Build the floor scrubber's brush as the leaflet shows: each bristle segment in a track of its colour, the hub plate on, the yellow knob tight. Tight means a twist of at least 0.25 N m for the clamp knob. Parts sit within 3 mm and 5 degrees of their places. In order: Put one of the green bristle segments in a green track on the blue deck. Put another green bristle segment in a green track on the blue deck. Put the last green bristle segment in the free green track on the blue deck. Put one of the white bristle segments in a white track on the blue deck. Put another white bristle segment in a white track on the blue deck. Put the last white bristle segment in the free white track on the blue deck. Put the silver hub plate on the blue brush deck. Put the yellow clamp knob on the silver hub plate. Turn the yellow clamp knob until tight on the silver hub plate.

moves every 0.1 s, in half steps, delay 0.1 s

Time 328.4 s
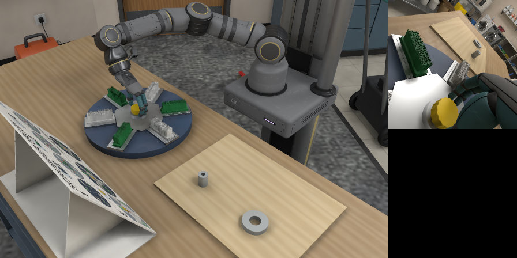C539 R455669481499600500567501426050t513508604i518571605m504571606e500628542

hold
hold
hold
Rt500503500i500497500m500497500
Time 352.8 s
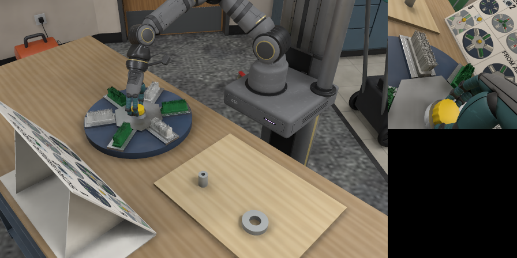C539 R456670481501600502462502407032t512517604i519561605m503561604e517602557

R498502504500628503500t508537484
R498500504500624503500
R499500506500626503500
R496498505500632503500e521500417
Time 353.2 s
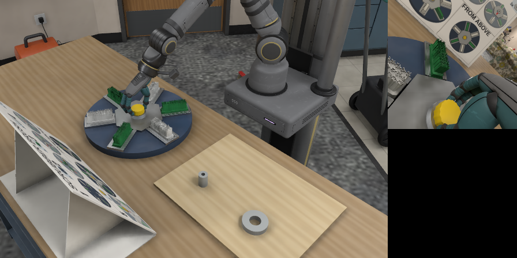C539 R456670480501600501408501461032t509518604i518562605m503562604e535586531

R498498504501640502500t508535485
R498498504502646503500
R500498503504644502500
R500500500504628502500
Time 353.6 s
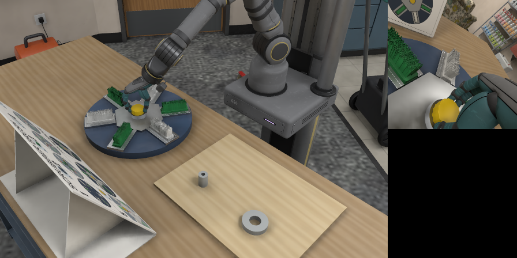C539 R456670481501600499403502525032t515518604i516562605m503561604e535588523

R500500500504608502500
R501500502503594500500t502532488i501476492m500489497
R502500503503588500500t506536485i500474491m500487496
R502500503500586500500
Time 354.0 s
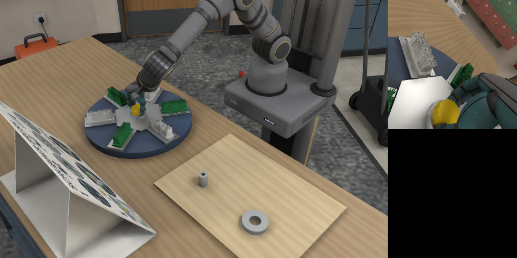C539 R455670480500600500437500578032t509517604i518561605m504562605e527596513

R504500502500584500500t512536485i497476491
R505500504500584500500t515536485m500486495
R505498504502578499500
R506498501500558497500t519536485
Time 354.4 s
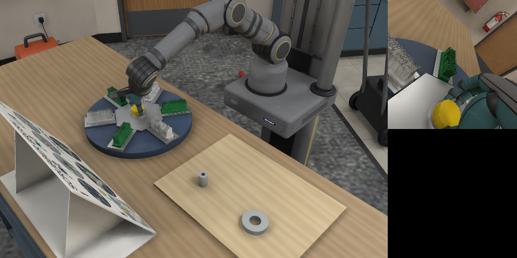C539 R455670481499600500483499598029t503519603i522559605m503562605e520608505

R503498500499534498500
Rt517537484i495475490m501489496
hold
hold
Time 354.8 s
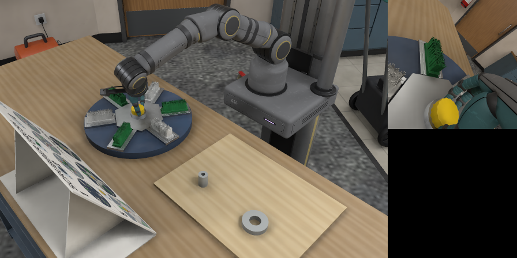C539 R456670481500600501502499600030t508518604i521561605m503560604e518612504

Rt516537483m501490496
hold
Rt512527492i498481495m501493498
Rt503508499i499494499m500498500
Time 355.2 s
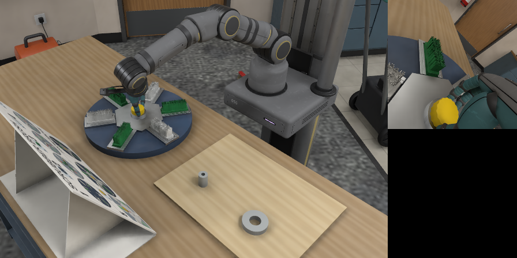C539 R456670481500600500502500600030t510518604i519562605m503559604e518612504

Rt499499500i501500500m500501500
Rt499499500i500501500m500501500
R497500500t500499500i500501500m500502500
Rt500498500i499502500m500502500
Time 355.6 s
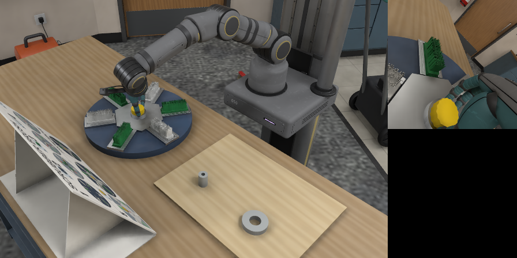C539 R456670481500600500503500600035t508515604i520564605m502562605e517612504

Rt501493500i499506500m500506500
Rt503490500i499511500m501511500
Rt503494500i499507500m501508500
Rt503498500i499502500m501503500
